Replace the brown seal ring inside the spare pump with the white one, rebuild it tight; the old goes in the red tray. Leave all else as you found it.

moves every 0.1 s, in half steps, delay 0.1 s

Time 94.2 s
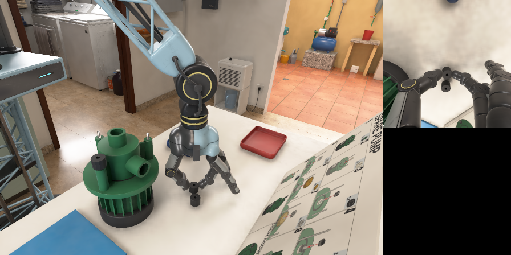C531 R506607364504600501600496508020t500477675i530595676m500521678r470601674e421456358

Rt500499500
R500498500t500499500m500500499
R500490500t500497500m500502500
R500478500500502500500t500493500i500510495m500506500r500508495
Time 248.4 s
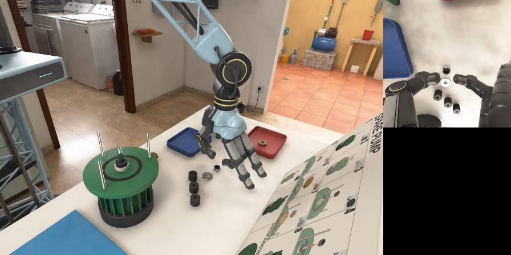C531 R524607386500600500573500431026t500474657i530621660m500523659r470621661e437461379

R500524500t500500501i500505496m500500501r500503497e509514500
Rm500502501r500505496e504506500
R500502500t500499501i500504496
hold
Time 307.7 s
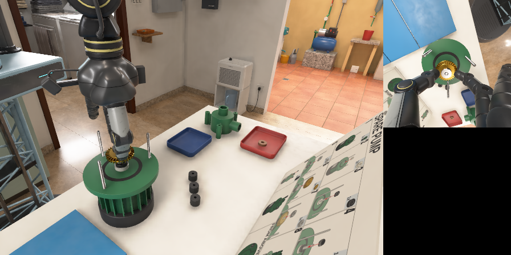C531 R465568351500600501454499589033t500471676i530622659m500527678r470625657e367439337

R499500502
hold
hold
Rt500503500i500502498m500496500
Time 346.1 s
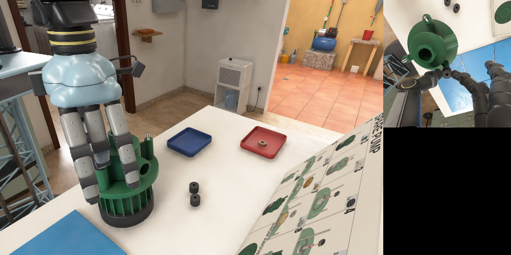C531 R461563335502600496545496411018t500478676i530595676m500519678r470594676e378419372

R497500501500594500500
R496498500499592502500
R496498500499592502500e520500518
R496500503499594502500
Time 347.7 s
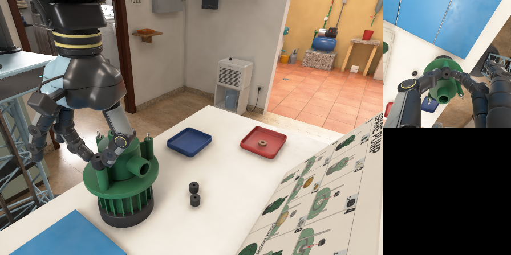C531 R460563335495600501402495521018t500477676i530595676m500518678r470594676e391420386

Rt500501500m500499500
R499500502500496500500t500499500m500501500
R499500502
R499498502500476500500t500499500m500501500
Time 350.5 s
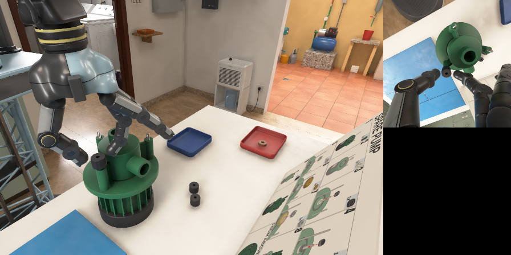C531 R460561335506600503586493551030t500472676i530622659m500525678r470624657e365425355

R499500497503404499500
R502502501503404499500
R502502501500402500500
R500500500500402500500e489546444
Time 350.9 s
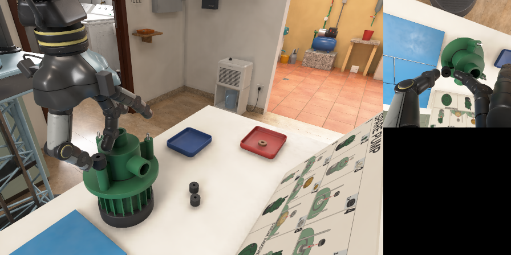C531 R460561335503600508532492595030t500472676i530622659m500525678r470624657e359433342

R502502501500402500500
R502508501500404500500
R502508501500428500500
R502504501500466500500
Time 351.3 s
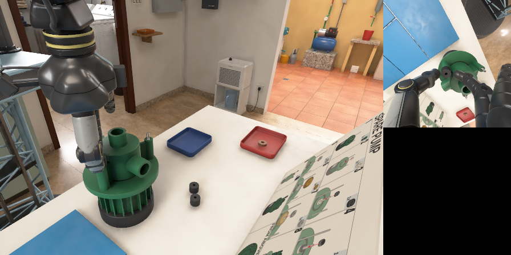C531 R460562335497600507463492593030t500472676i530622659m500525678r470624657e357442331

R500500500
hold
Ri500503498m500499500
Rt500503500m500496500
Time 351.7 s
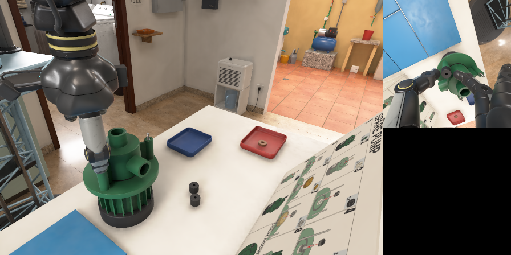C531 R460563335497600507456492589030t500472676i530622659m500525678r470624657e358444329

Rt500505500m500495500
Rm500495500
Rt500505500m500495500
Rt500499500m500495500
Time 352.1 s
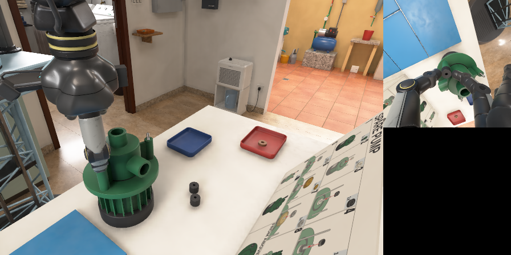C531 R460563335497600507456492590022t500475676i530624657m500520678r470624657e358444329

Rt500503499i500500501m500495498r500500501
Rt500507498i500494505m500489496r500497503
Rt500512496i500493506m500484493r500493506
R500500500500524500500t500512496i500490509m500484493r500493506
R499500502499562502500t500513496i500493505m500483493r500492506e503476526
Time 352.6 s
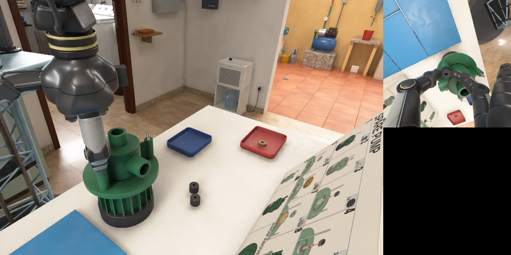C531 R460563335497600507456492590019t500476676i530618663m500518678r470622659e358444329

R499500502499590502500t500512496i500495504r500492506
R497500501500598500500i500494504r500492506
R497500501500600500500i500493504r500492505
R497500501500600500500i500496503r500492505
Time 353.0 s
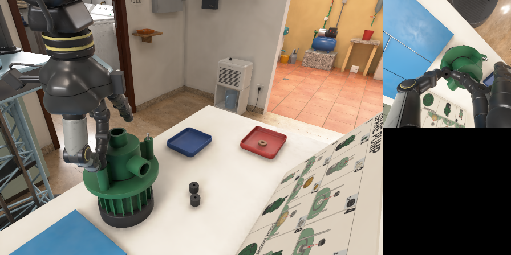C531 R460563335500600508510492599019t500476676i530610669m500518678r470613667e359437336

R497500501500598500500i500496503r500492505e513460552
R497500501500598500500i500496502r500492505
R497500501499598502500i500501499r500492504
R499498502498596504500
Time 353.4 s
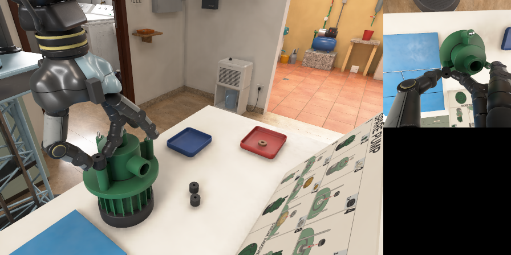C531 R461563335505600506573492568019t500477676i530604673m500518678r470603672e362429348

R499500502498594504500i500499500r500496502
R497500501498592504500r500496501e528478548
R497500501498594504500
R497500501498594504500i500495502
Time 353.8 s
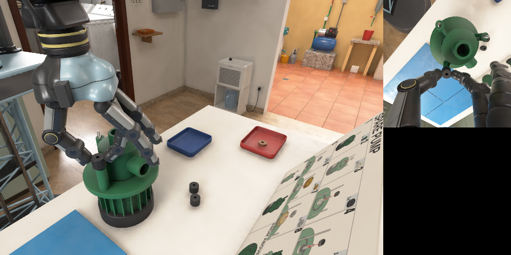C531 R461563335505600501600494506019t500477676i530603673m500519678r470596676e369423359

R497500501499594502500
R497500501500592500500i500495502m500482493e522490534
R497500501500594500500i500496502
R497500501499594502500
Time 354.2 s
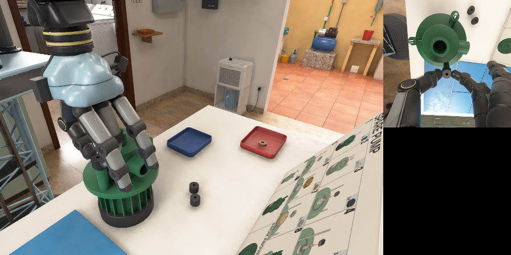C531 R461563335504600498581495442019t500477675i530598675m500519678r470594676e374420368

R497500501499594502500
R497500501499594502500
R497498501500594500500e520498523
R497500501500592500500
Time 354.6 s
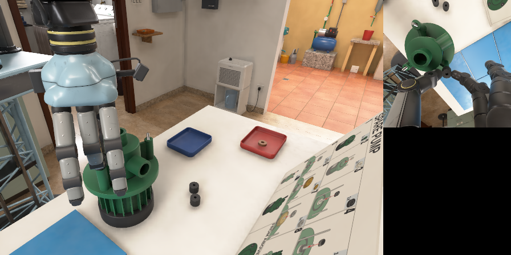C531 R461563335502600496526496403019t500477675i530595676m500519678r470594676e380419375

R497500501500592500500
R497500501499594502500
R497500501499594502500
R497500501499594502500e517502517
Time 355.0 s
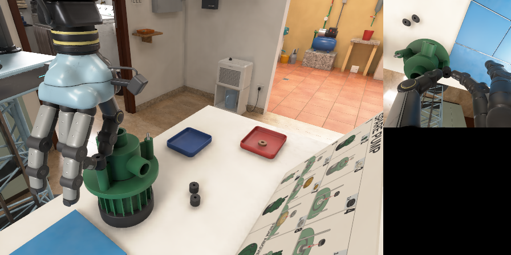C531 R461563335499600496459496409019t500477676i530595676m500519678r470594676e384419379

R496498503500594500500
R497500501500596500500
R496500503500596500500
R498500504499598502500
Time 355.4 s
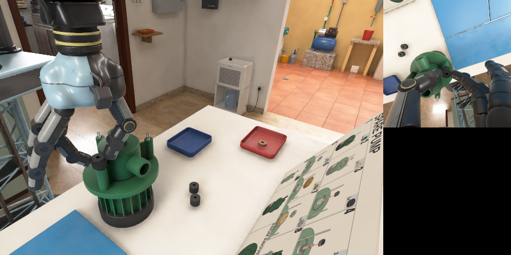C531 R460563335497600498410496456019t500477676i530595676m500518678r470594676e388419383

R497500501499596502500
R499500502500570500500
R497500501500532500500
hold
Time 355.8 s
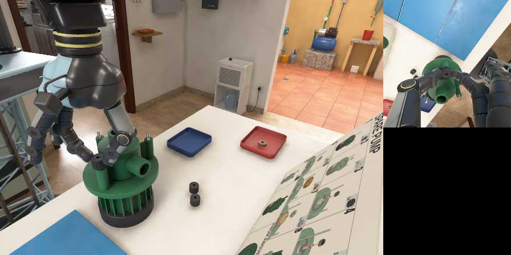C531 R460563335496600500402496518019t500477676i530595676m500518678r470594676e391419387

hold
Rt500508497m500489496
R499500502502496501500t500502499m500497499
Rt500499500m500501500
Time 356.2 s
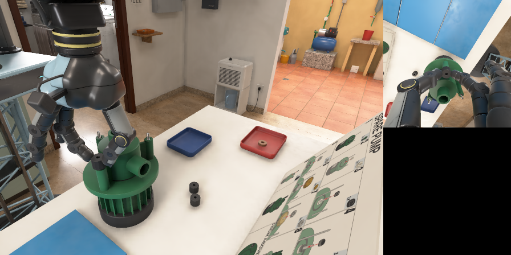C531 R460563335496600500402496521019t500476676i530595676m500518678r470594676e392420387

R499498502500492500500
R499494502500460500500t500499500m500501500e487496490
R499492502500426500500m500501500
R499494497500408500500t500496500i500504498m500504500r500504498
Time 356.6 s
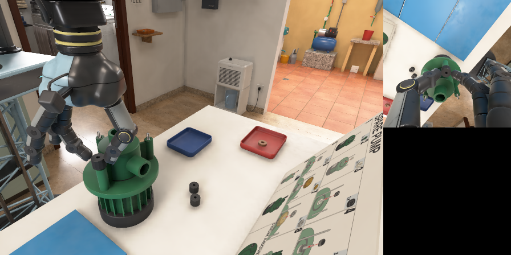C531 R460562335496600500400496502022t500474676i530595676m500520678r470594676e391419386

R500498500500404500500m500504500
R500498500500404500500i500505498m500504500r500505498
R498500499500406500500t500500499i500515492m500503500r500515492
R498500499503406499500t500501500i500516490r500519489e476498476
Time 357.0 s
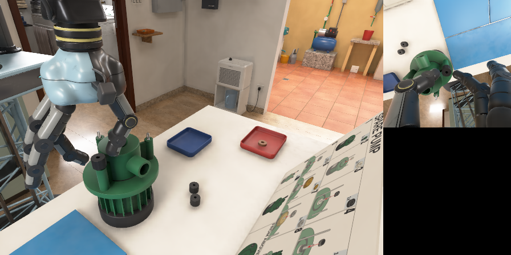C531 R460561335497600497422495437030t500471676i530600674m500524678r470599674e387418383

R500500500503408499500i500515490
R501500498500410500500i500512491r500512492
R500500500500410500500i500511492r500509493
R499500502500408500500i500507494r500507494
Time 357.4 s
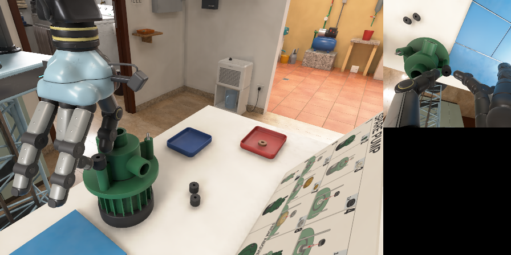C531 R460562335499600495478495402030t500472676i530619662m500525678r470619662e383418379

R498500499503408499500e473502472
R500500500503410499500i500502498r500503498
R500500500500410500500i500504496
R500498500500408500500
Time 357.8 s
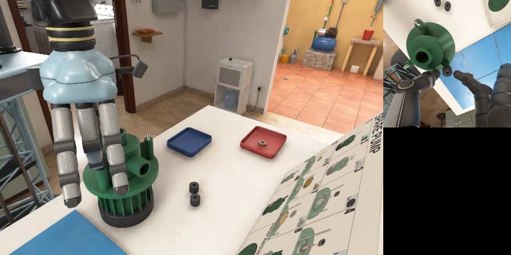C531 R460562335502600496543496410030t500472676i530621660m500525678r470625657e378419374

R500498500500408500500e475508464
R501500498503410499500i500503497
R501502498503410499500
R500500500501410498500
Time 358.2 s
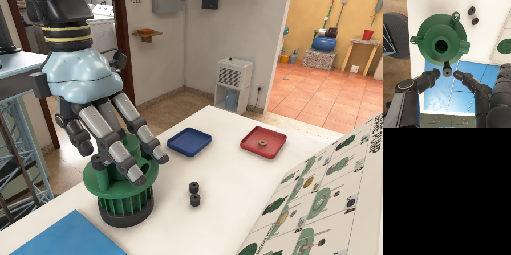C531 R460562335504600498590496457030t500472676i530621660m500525678r470625657e373420368

R500500500501410498500i500503497
R498500499501410498500e472516456
R498500499502408496500
R498500499503408495500i500503497
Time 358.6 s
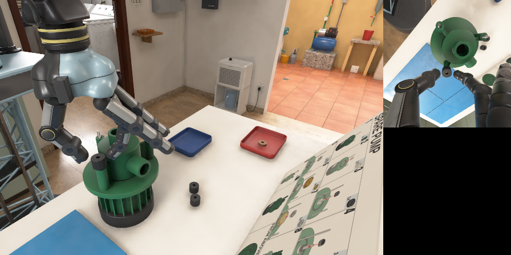C531 R460561335505600501598495522030t500472676i530620661m500525678r470625657e368423360

R500500500502408496500e470530442
R501500498501406498500i500503497
R501500498502404501500i500503497
R500500500502404501500i500503497
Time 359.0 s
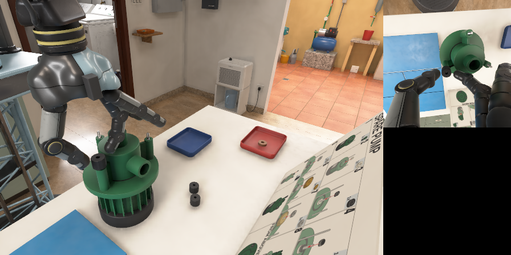C531 R460561335505600506562492578030t500472676i530618663m500525678r470625657e362428348

R502502501500404500500i500503497
R502502501500404500500e488544446
R500506500500406500500i500505496
R501508498500418500500i500506495
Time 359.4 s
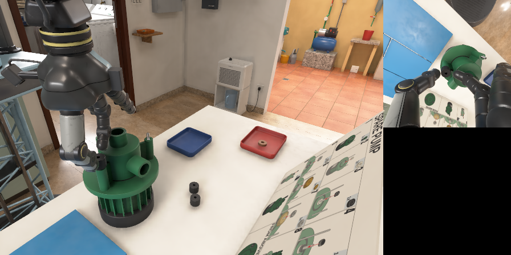C531 R460562335499600508496492600030t500472676i530615665m500525678r470625657e359437337

R500506500500452500500
R501502503500484500500i500505496
Ri500505496
R500500500i500505496
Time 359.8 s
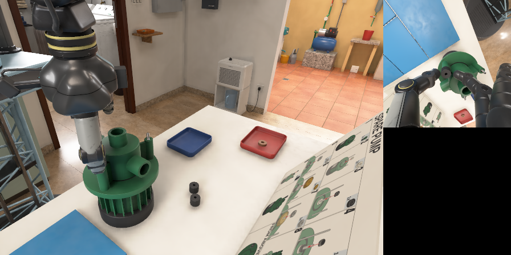C531 R460563335497600507466493594030t500472676i530620661m500525678r470625657e358442331

Rt500503500i500503497m500498500
Rt500505500m500495500
Rt500505500
Rt500501500m500495500
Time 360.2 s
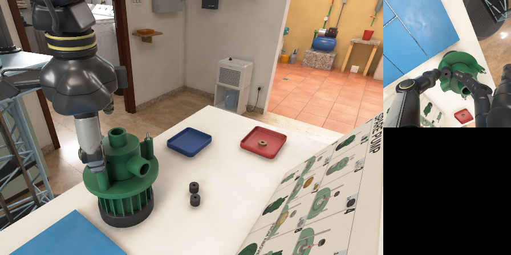C531 R460563335497600507467493594025t500474676i530624658m500523678r470625657e358442331

Rt500499499m500495500
Rt500502499m500499499
Rt500507498i500498502m500494498r500498501
Rt500512497i500493506m500488495r500494505
R500500500500512500500t500514496m500484494r500493506
R499500502500548500500i500492506m500484494r500492506
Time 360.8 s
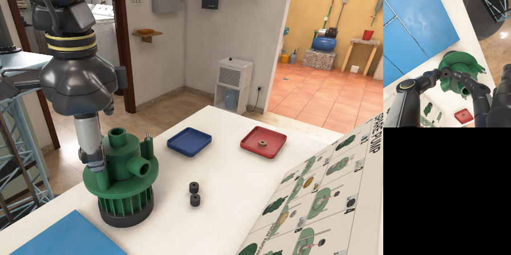C531 R460563335497600507467492594021t500475676i530622659m500519678r470622659e358442331

R499500502500580500500i500492506r500492506e505466536
R499500502500596500500i500492506r500492506
R499500502500598500500i500492505r500492505
R499500502500598500500i500492505r500492505
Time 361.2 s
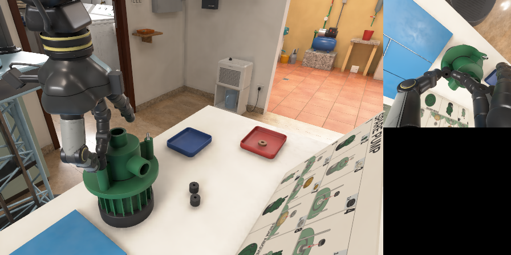C531 R460563335501600508515492599020t500476676i530613667m500519678r470613666e359436338

R499500502500598500500i500492505m500484494r500492505
R499500502500598500500i500492505r500492505e519464555
R499500502499598502500i500492504r500492504
R499500502498596504500
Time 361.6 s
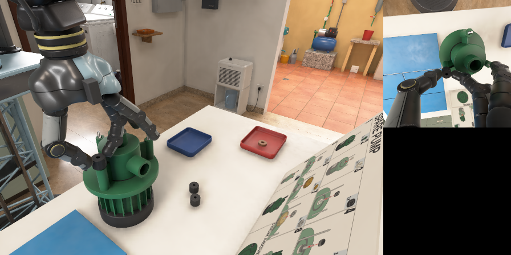C531 R460563335506600505576492565020t500476676i530603673m500519677r470603672e363428350

R500500500497594505500
R500500500497592505500i500496501r500496501e529482547
R498500499498592504500
R498500499499594502500
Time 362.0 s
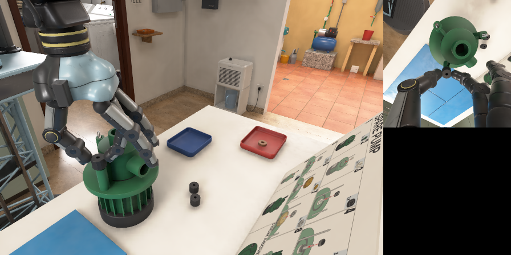C531 R461563335505600500600495501020t500477676i530597675m500519678r470597675e370422361

R498500499499594502500
R498500499500594500500
R496500498500592500500
R496500498499592502500e520494527
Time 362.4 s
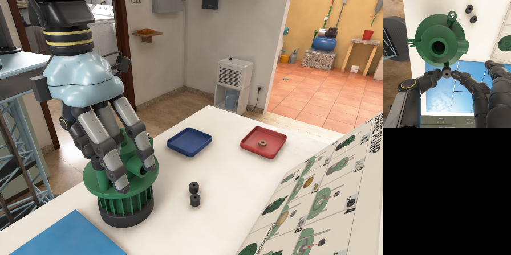C531 R461563335504600498578495438020t500477676i530594676m500520678r470594676e375420369

R496500498499592502500
R496500498499594502500
R496500500499594502500
R496500500499594502500
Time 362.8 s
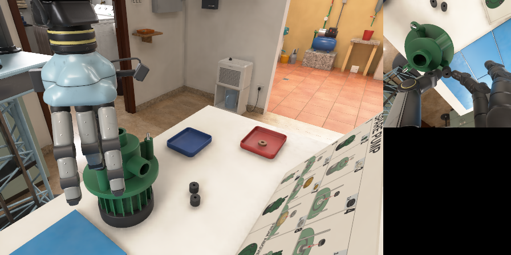C531 R461563335502600496522496403020t500477676i530594676m500520678r470594676e380419375

R496500500499592502500
R499500502500592500500e519502516
R500500500500592500500
R500500500500594500500
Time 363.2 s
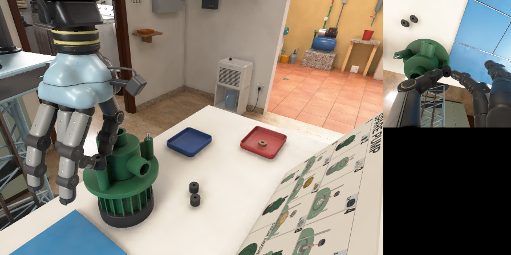C531 R460563335498600496456496410018t500477676i530594676m500518677r470594676e384419380

R500500500499596502500
R500500500499598502500
R501500498498598499500e517502515
R501500498498580499500
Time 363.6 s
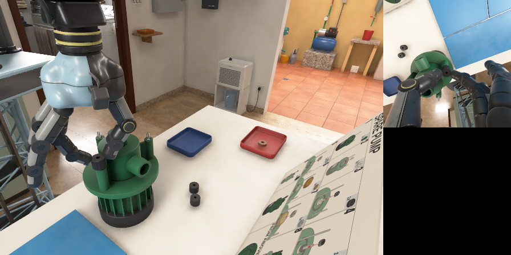C531 R460563335496600498409496459018t500477676i530594676m500518677r470594676e389419384

R499502497500544500500
hold
hold
R498502495500530500500
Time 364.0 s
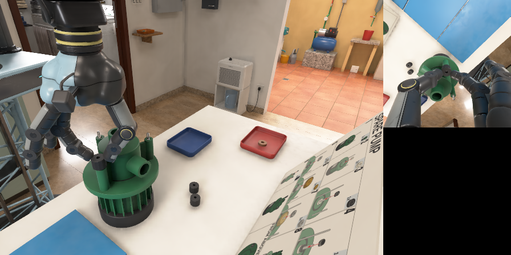C531 R460562336496600500400496495017t500477676i530594676m500517677r470594676e390419386

R498502495499554502500
R497504492499542502500m500489496
R497504492t500507498i500503499m500495499r500503499
R494504493498504499500t500504499i500508497m500499500r500508497
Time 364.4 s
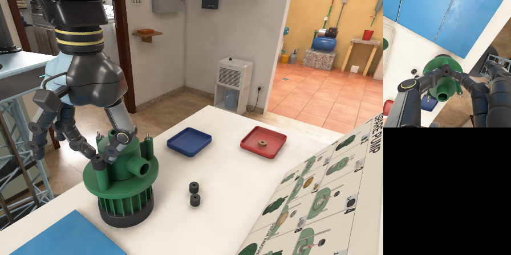C531 R461562336495600501402495520015t500477676i530594676m500516676r470594676e392419387

Ri500512495r500512495
Ri500511494r500511494
R497506496t500504499i500505497r500506497
Rt500501500i500497501m500499500r500497501
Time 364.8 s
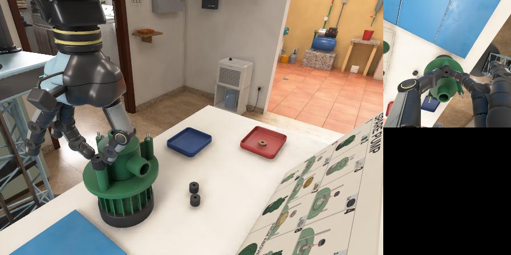C531 R460562335496600501403496522017t500477676i530605671m500517677r470605671e392419388

Rt500499500i500493504m500500501r500493504
R497506496500496500500m500501500
Rt500499500
R498504499t500499500m500501500
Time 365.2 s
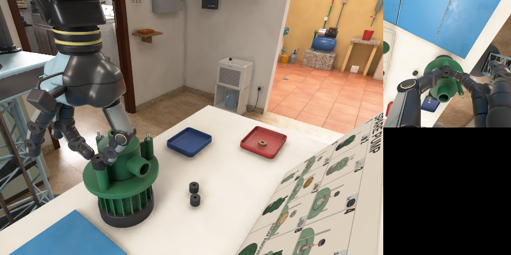C531 R460562335496600501402496522019t500476676i530601673m500518677r470601673e392419387

Rt500497500m500503500
R498492499t500493499i500508495m500509500r500508495
R500478500t500493500i500516490m500511501r500516490
R505456504500488500500t500495500i500516490m500507501r500516490
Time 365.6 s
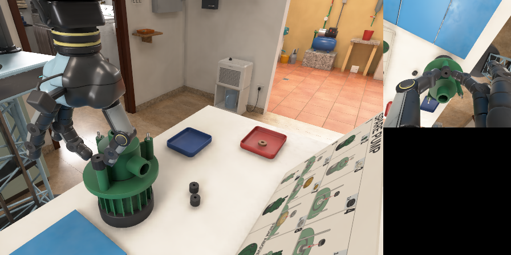C531 R460562335496600501402496521025t500473676i530601673m500521677r470601673e391419387

R513442510500472500500t500499500i500516489r500515490
R527440517500442500500t500501500i500511492r500510492
R542446524501416503500i500507494r500507494e484494501
R546458528501402503500i500503497r500504496
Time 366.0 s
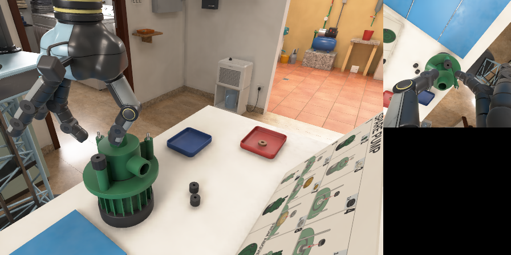C531 R463551337496600499400496500036t500469676i530621660m500528678r470620661e387416390

R546470528502402501500i500503497
R546478530501402498500
R547484531501402498500i500505496r500501499
R546488530500402500500
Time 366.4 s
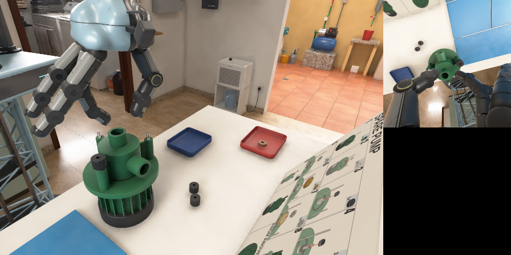C531 R473544343497600497425495434036t500469676i530622660m500528678r470624657e386416390

R546494530502402501500i500502498
R546502530502402501500e508510477
R546508528501402498500e509512471
R545516527501402498500
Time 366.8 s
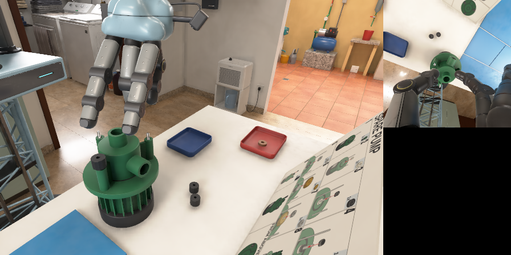C531 R482543349499600495487495401036t500469676i530625657m500528678r470624657e388418387

R545520527501402498500
R546532530501402498500
R545544527501402498500
R545560527500402500500e536540446
